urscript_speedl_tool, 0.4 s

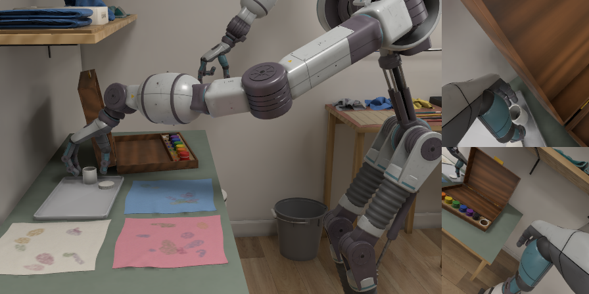R -34 343 2137, 1 100 0, -98 1 -19, 62, tips 21 2 153, 21 114 155, 8 55 93. L -404 501 1444, 0 100 0, 100 0 2, 59, tips 21 -18 153, 30 -98 155, 6 -98 155. Base. Camera 553, 0 29 96, 100 0 0

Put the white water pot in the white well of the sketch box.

speedl(in_tool([0.000, 0.000, 0.000, 0.00, 0.00, 0.00]), a=5) # right
rq_move(122) # right
set_thumb([0.000, 0.000, 0.000]) # right
set_index([0.000, 0.000, 0.000]) # right
set_middle([0.000, 0.000, 0.000]) # right
speedl(in_tool([0.000, 0.000, 0.000, 0.00, 0.00, 0.00]), a=5) # left
rq_move(159) # left
set_thumb([0.000, -0.020, 0.000]) # left
set_index([0.000, 0.021, 0.000]) # left
set_middle([0.000, 0.020, 0.000]) # left
set_base([0.000, 0.000, 0.000])
